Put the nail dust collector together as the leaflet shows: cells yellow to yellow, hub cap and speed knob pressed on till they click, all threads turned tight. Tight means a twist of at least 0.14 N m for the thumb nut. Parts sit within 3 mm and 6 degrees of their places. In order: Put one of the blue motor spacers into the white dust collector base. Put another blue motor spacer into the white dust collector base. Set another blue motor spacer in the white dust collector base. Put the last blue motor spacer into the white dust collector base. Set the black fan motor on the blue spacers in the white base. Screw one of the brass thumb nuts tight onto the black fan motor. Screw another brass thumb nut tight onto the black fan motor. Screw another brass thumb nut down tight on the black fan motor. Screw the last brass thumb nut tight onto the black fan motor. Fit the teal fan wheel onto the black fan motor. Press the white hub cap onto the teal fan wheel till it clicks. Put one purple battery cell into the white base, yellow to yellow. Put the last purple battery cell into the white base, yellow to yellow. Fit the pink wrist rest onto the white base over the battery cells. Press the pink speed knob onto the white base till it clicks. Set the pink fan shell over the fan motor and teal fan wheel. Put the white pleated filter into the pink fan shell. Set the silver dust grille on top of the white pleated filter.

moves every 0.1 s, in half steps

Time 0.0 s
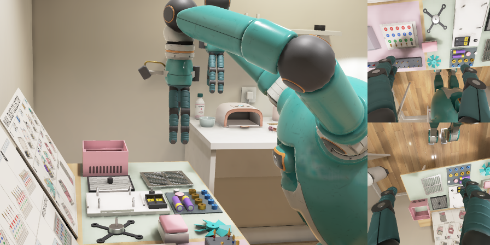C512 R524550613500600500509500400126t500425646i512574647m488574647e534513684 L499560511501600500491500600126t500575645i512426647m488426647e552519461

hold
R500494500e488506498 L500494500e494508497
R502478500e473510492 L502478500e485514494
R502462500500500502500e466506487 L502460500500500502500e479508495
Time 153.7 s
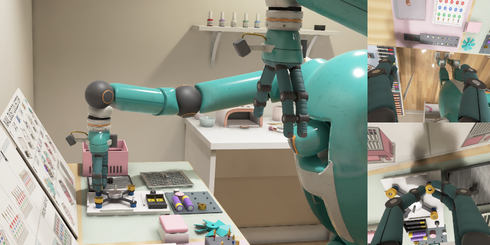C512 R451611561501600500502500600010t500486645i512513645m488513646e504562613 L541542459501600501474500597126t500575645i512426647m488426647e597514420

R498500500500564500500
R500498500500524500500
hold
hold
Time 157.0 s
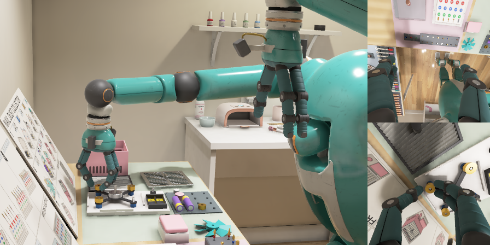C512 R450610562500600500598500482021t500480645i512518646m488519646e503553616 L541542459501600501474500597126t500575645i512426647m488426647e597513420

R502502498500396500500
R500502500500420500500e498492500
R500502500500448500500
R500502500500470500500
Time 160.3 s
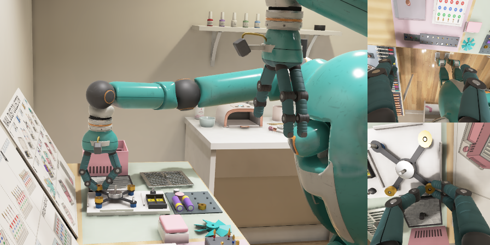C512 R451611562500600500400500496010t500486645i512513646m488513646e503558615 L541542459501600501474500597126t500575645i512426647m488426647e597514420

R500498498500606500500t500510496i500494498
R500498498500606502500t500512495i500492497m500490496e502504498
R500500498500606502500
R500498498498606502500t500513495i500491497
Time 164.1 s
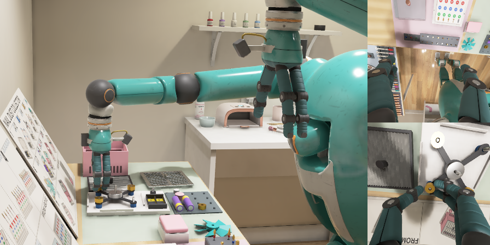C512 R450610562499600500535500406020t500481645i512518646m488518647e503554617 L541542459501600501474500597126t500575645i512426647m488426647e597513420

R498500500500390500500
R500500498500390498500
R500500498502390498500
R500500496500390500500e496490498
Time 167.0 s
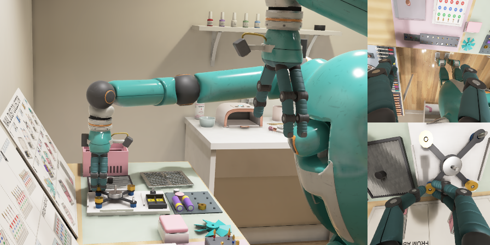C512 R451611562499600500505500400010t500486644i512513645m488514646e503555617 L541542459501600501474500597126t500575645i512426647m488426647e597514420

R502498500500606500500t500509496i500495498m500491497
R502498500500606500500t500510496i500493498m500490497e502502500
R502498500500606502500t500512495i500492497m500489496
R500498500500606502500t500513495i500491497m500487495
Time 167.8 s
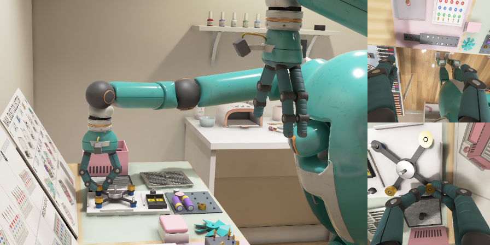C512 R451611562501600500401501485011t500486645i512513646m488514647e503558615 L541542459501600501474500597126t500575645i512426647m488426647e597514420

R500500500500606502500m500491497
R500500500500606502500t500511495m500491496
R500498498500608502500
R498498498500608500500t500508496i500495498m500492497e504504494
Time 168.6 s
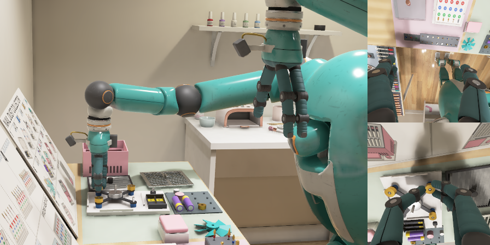C512 R451611561500600499497501600010t500486645i512513645m488513646e504562613 L541542459501600501474500597126t500575645i512426647m488426647e597514420

R498498500500598500500e502504498
R500498500500562500500t500511496
Rt500511495
hold
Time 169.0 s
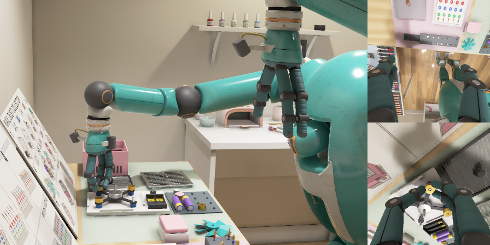C512 R450611561501600500533500594010t500486645i512513645m488513646e504563613 L541542459501600501474500597126t500575645i512426647m488426647e597514420

R500498500500500500500
Rt500508496i500495498m500493497
Rt500503499i500498499m500497499
R502498500500498500500t500499500i500501500m500501500
R502496500500494500500t500498500i500502500m500502500
R502494500500486500500t500497500i500503500m500503500
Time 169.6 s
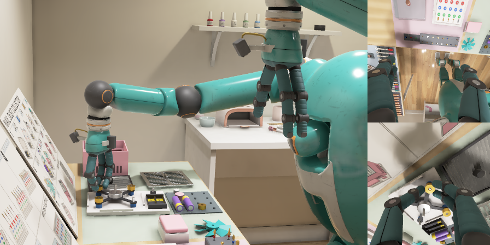C512 R450611561501600500530500595014t500484645i512515646m488515647e504563613 L541542459501600501474500597126t500575645i512426647m488426647e597514420

R502494498500450500500i500502500
R502498500500412500500t500499500
R500500500500394500500
R502500500500392498500m500501500
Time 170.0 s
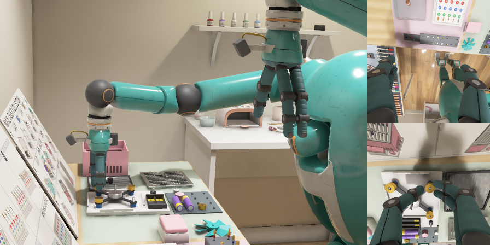C512 R451610561500600500477501597018t500482645i512517646m488517647e504561613 L541542459501600501474500597126t500575645i512426647m488426647e597514420

R502500502502390498500t500499500m500501500
R502500502500390500500e496484506
R502500502500390500500i500501501
R500498502500390498500
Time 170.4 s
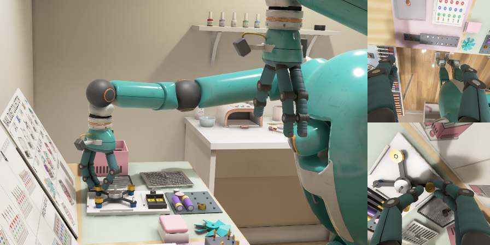C512 R451610562500600500409500541019t500481645i512517646m488518647e504559615 L541542459501600501474500597126t500575645i512426647m488426647e597513420

R500502502502390498500t500499501i500501501
R500500502500390500500i500501500
R500500502500390500500
R498500504502390498500
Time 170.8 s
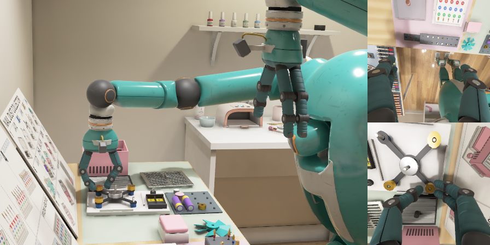C512 R451610562500600501408500461021t500480646i512518647m488518647e503558616 L541542459501600501474500597126t500575645i512426647m488426647e597513420

R498498502502390498500e496486504
R498500502500390498500
R498500502500390498500
R498498500500390500500
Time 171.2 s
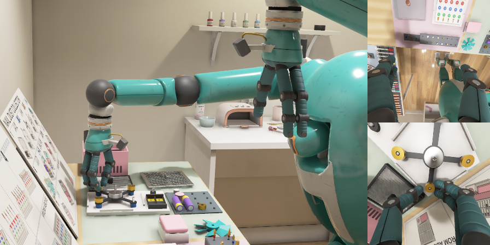C512 R451610562500600500465500406021t500480646i512518647m488518647e503555616 L541542459500600501474500597126t500575645i512426647m488426647e597514420

R498500500500390500500
R498500500502390498500
R498500500502390498500e500486500
R498500498500390500500
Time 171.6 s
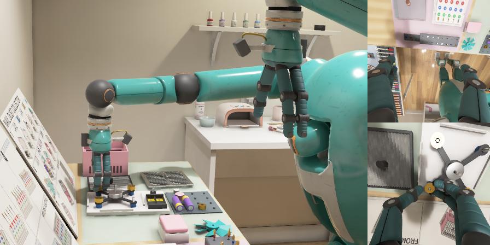C512 R451610562500600501535501407021t500480646i512518647m488518647e503554616 L541542459501600501474500597126t500575645i512426647m488426647e597514420

R498498500500390500500
R500502498500388498500
R498500498500390498500
R498500498502390500500
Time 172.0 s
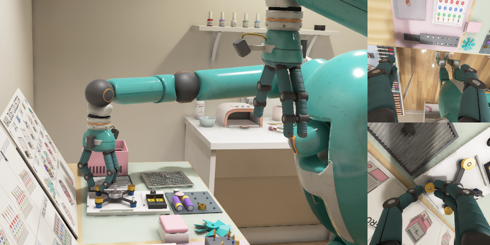C512 R450610562500600499596500472021t500480646i512518647m488518647e503553616 L541542459501600501474500597126t500575645i512426647m488426647e597514420

R500500498502390500500
R500500496500394500500e498490500
R500502498500420500500
R500504500500448500500
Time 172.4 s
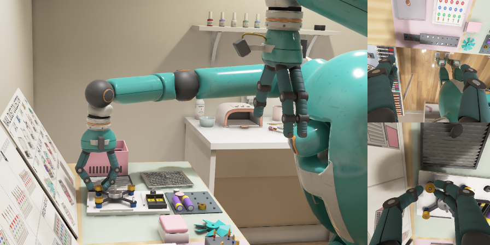C512 R450610562499600500594501534021t500480646i512518647m488518647e502551616 L541542459501600501474500597126t500575645i512426647m488426647e597514420

R500504500500470498500
R500502500500482500500
R500500498500492500500
hold
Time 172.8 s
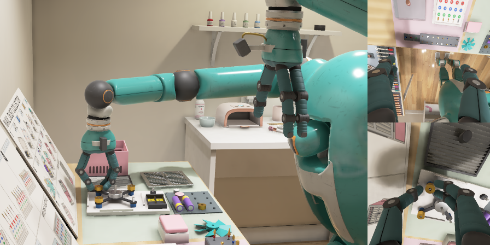C512 R450611562500600499587500548021t500480646i512518647m488518647e502552616 L541542459501600501474500597126t500575645i512426647m488426647e597514420

hold
hold
Rt500506500i500495500m500495500
R502500500500502500500
R500500500500504500500t500506500i500495500m500495500
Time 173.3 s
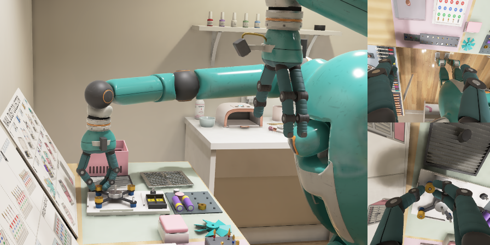C512 R450611562500600499588500548013t500485646i512515647m488515647e502552616 L541542459501600501474500597126t500575645i512426647m488426647e597514420

R500500502500512500500i500500499m500494500
R500500502500546500500t500509496i500494497m500494497
R500502502500582502500t500515493i500489496m500489495
R500500502500600502500
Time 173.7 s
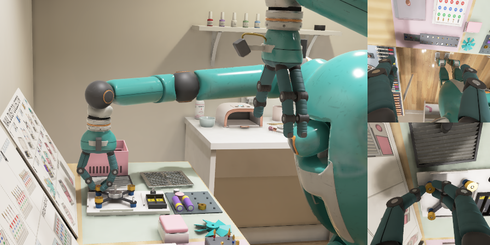C512 R450611562499600500600501507010t500487645i512514646m488513646e502552616 L541542459501600501474500597126t500575645i512426647m488426647e597514420

R500500502500602500500t500515493i500490497m500489496
R500500502498602500500t500517492i500488496m500487495e500500502
R502500502498604502500t500516492i500489496m500489495
R502498502500604502500t500515493i500490496
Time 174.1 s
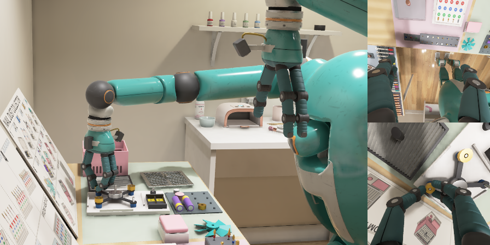C512 R450611562499600500577501436009t500487645i512513646m488513646e503553617 L541542459501600501474500597126t500575645i512426647m488426647e597514420

R502500502500602500500t500517492i500489496m500488495
R502500500500602500500t500518491i500487495m500486494
R502498500500602500500t500519490i500486494m500485494
R502498500500602502500t500518491i500488495m500487494e502500502
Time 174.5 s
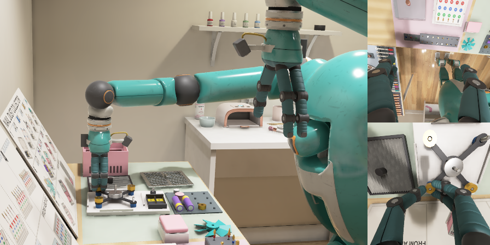C512 R450611563500600501521501402009t500487645i512513646m488513646e503555616 L541542459501600501474500597126t500575645i512426647m488426647e597514420

R504498500498602502500t500516492i500489496m500488495
R504498500498604502500t500515493i500490496m500489495
R502498498500604500500t500517492i500489496m500487495
R502498498500602500500t500519491i500487495m500485494
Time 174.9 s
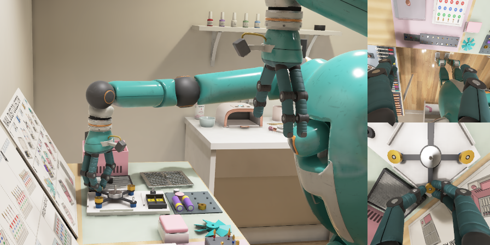C512 R451611562500600501440501420009t500487645i512513646m488513646e503556616 L541542459501600501474500597126t500575645i512426647m488426647e597514420

R502498498500602502500t500520490i500486494m500485493
R502498498500602502500e500502498
R502498498498598502500
R500498498498580500500t500517492i500488496m500487495
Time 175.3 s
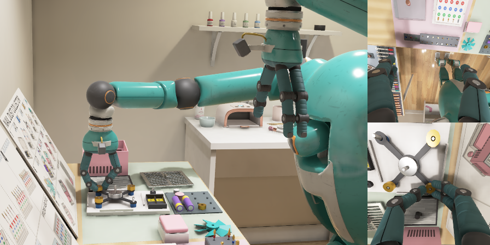C512 R451611562500600500402500481009t500487645i512513646m488513646e503558616 L541542459501600501474500597126t500575645i512426647m488426647e597514420

R500498498500560500500t500515493i500490496m500488495
R500498498500550500500t500514494i500491497m500490496
R500498498500546500500
R500498498500546500500
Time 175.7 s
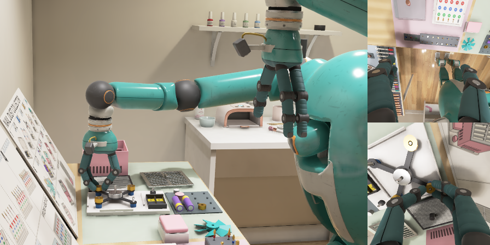C512 R451611562501600500402501518009t500487645i512513646m488513646e503559615 L541542459501600501474500597126t500575645i512426647m488426647e597514420

R500498500500546502500
R500498500500546502500
R498500500500546500500t500516492i500488495m500487494e500496498
R498500500500548500500t500518491i500487495m500485494
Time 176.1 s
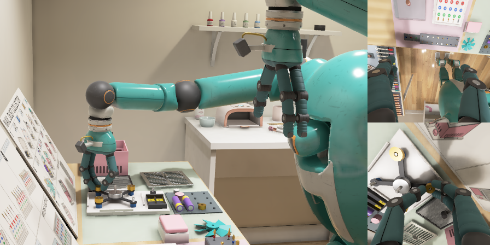C512 R451611562501600500413501550009t500487645i512513646m488513646e504559615 L541542459501600501474500597126t500575645i512426647m488426647e597514420

R498498500500546500500t500519490m500484493
R500498500500534500500i500487495
R500498500500522500500
R500498500500516500500
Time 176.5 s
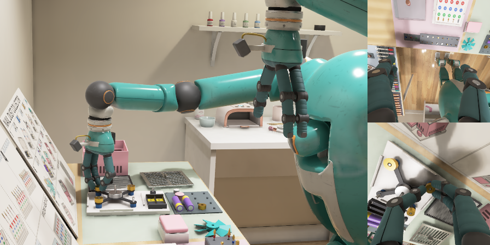C512 R451611561501600500427501568009t500487645i512513646m488513646e504560614 L541542459501600501474500597126t500575645i512426647m488426647e597513420

R500498500500516500500
R500498500500516500500
R500500500500498500500
hold
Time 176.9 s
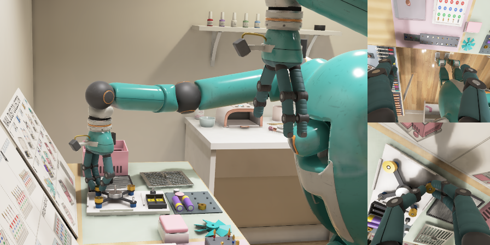C512 R451611561501600500429501570009t500487645i512513646m488513646e504560614 L541542459501600501474500597126t500575645i512426647m488426647e597513420

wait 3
Rt500517492i500488495m500486494
Rt500507497i500495498m500494498
Rt500499500i500501500m500501500
Rt500498500i500502500m500502500
Rt500497500i500503500m500503500
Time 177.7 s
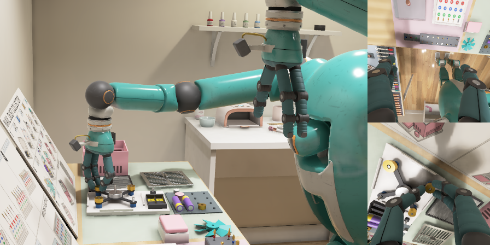C512 R451611561501600500429500570013t500485645i512514646m488515647e504560614 L541542459501600501474500597126t500575645i512426647m488426647e597513420

Rt500497500i500504500m500503500
Rm500503500
Ri500503500m500502500
Rt500498500i500501500
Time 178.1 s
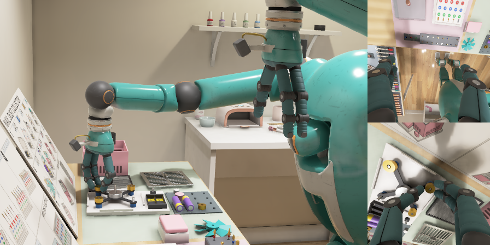C512 R451611561501600500429501571020t500482645i512518646m488519647e504560614 L541542459501600501474500597126t500575645i512426647m488426647e597513420

R500492500
R502482500
R512466497500488500500t500499500
R524456496500474500500
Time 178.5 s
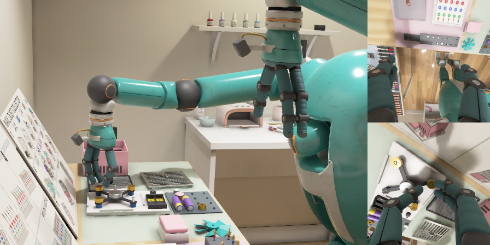C512 R453606561501600500425501566021t500480646i512519646m488519647e504559615 L541542459501600501474500597126t500575645i512426647m488426647e597513420

R540462493500454500500
R557478490500434500500
R573490488500416498500e505496536
R581498486502406498500e503484538
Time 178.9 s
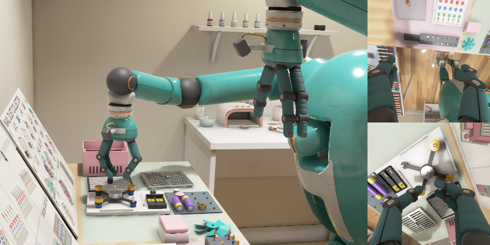C512 R464602559500600500404500528022t500480646i512519646m488519647e504558621 L541542459501600501474500597126t500575645i512426647m488426647e597513420

R587502485502402498500e502486532
R589502485502400498500
R587500485500400498500
R587502485500400496500e501486514
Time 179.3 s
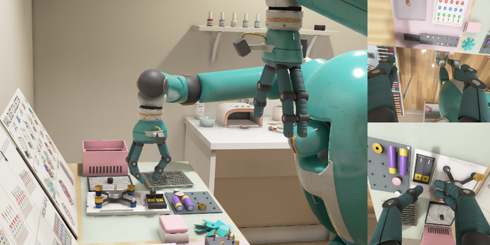C512 R485602556499600500415500447022t500480646i512519646m488519647e505556627 L541542459501600501474500597126t500575645i512426647m488426647e597514420

R587500485502400496500e499476508
R587498485502402498500e498484500
R587506485500402498500
R585516486500402498500
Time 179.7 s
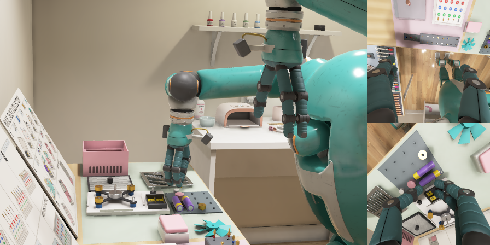C512 R502602554499600501464500407022t500480646i512519646m488519647e505553628 L541542459501600501474500597126t500575645i512426647m488426647e597513420

R575530486502412498500
R563542489502426498500
R546540493500448498500
R530528496500468498500
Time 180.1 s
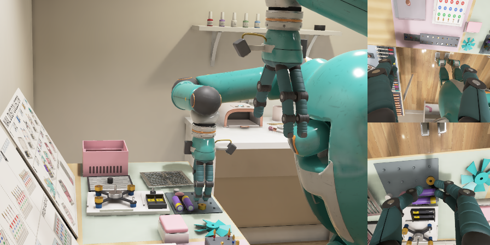C512 R516610552499600501519501402022t500480646i512519646m488519647e505558625 L541542459501600501474500597126t500575645i512426647m488426647e597513420

R514514497500484500500
R504506498500494500500
hold
R500500500
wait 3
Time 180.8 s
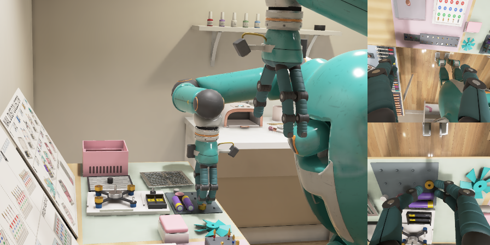C512 R518612551499600501526501403022t500480646i512519646m488519647e505559625 L541542459501600501474500597126t500575645i512426647m488426647e597513420

R500500502
R500504502
R502508502
R502510502
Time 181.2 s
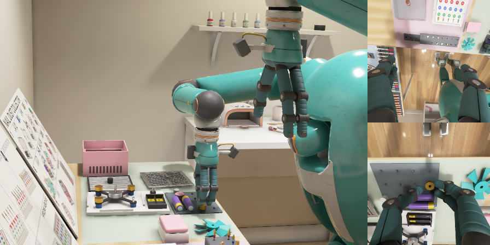C512 R518613551499600501526501403022t500480646i512519646m488519647e505560625 L541542459501600501474500597126t500575645i512426647m488426647e597513420

R500510500
R500512500
R500512500
R500510500
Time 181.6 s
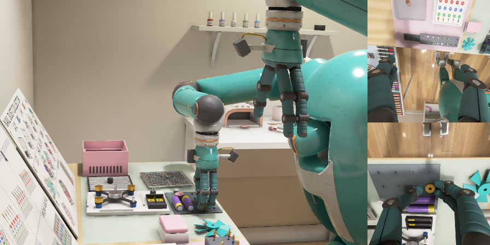C512 R518615552500600501526501403022t500480646i512519646m488519647e506561625 L541542459501600501474500597126t500575645i512426647m488426647e597513420

R500510500
R500512500
R500510500
R500500500i500501501
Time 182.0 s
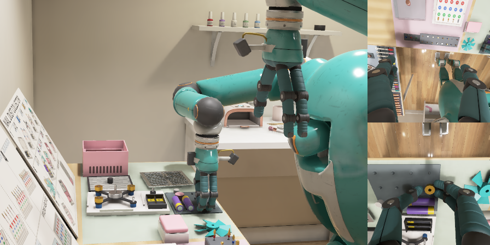C512 R518616551499600500526500403021t500480645i512518646m488518646e506562625 L541542459501600501474500597126t500575645i512426647m488426647e597513420

hold
hold
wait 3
R498502500t500503500i500497500m500497500
R498504500t500505500i500495500m500495500
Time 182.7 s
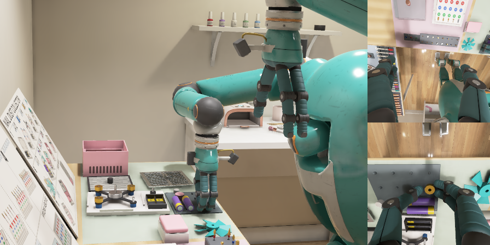C512 R518616551500600500526500403021t500480645i512518646m488518647e506562625 L541542459501600501474500597126t500575645i512426647m488426647e597513420

Rt500505500
R500504502t500502499i500498499m500498499
Rt500508497i500495498m500495498
Rt500513494i500491496m500491496
